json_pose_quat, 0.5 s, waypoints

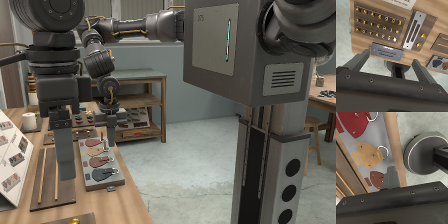R 369 -262 56, 0 0 -100, -100 4 0, 0. L 535 249 272, 0 0 -100, 0 -100 0, 110. Base. Camera 539 656 450, -38 -88 -29, -92 39 1
{"right": {"position": [0.369, -0.262, 0.056], "rotation": [0.001, -0.693, 0.721, -0.002], "gripper": 0.000}, "left": {"position": [0.535, 0.249, 0.272], "rotation": [0.001, 1.000, 0.000, 0.000], "gripper": 0.110}, "base": [0.000, 0.000, 0.000]}

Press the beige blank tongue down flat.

{"right": {"position": [0.376, -0.302, 0.057], "rotation": [0.000, -0.693, 0.721, -0.001]}, "left": {"rotation": [0.000, 1.000, 0.000, 0.000]}}
